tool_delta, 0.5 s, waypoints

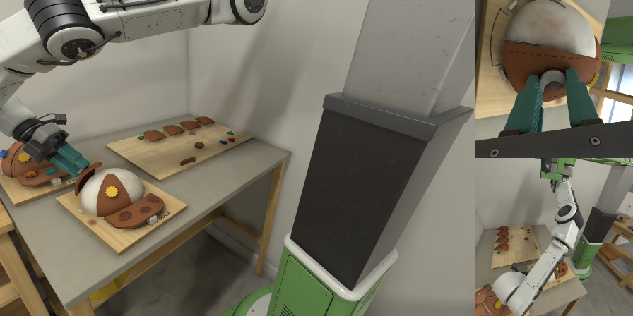R -395 354 545, 74 67 -5, 67 -74 -4, 28. Base. Camera 1304, 4 47 88, 100 -8 0

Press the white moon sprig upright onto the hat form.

R501491515500500500472 B500500500
